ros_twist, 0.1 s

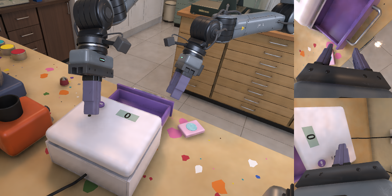R 717 -19 152, 50 34 -80, 85 -1 52, 0. L 452 68 84, 51 -12 -85, -75 -53 -39, 59. Camera 966 250 454, -71 -38 -60, -52 85 7

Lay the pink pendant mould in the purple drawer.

right_twist: {linear: {x: 0.000, y: 0.000, z: 0.000}, angular: {x: 0.00, y: 0.00, z: 0.00}}
right_gripper: {position: 0.000}
left_twist: {linear: {x: 0.058, y: 0.179, z: -0.002}, angular: {x: -0.73, y: 0.28, z: 0.59}}
left_gripper: {position: 0.065}
